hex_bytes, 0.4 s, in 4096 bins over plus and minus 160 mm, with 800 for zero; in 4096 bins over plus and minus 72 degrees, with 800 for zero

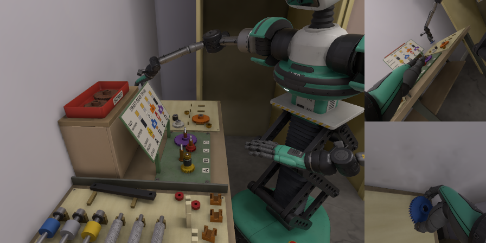R -253 483 1260, -1 100 0, -82 0 57, 70, tips 15 3 125, 24 89 125, 6 88 125, -10 42 56, -22 42 51. L 277 497 590, -34 88 32, 66 47 -59, 30, tips 55 -104 74, 27 -144 97, 4 -153 102, -17 -145 98, -40 -122 85. Base. Camera 547, -2 47 88, 100 3 0

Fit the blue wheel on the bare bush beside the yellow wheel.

8723F16937F97FE7366D5800800800800800800800800800800800800800800800800800800800800800B01800800800800800800800800800800800800800800800800800800
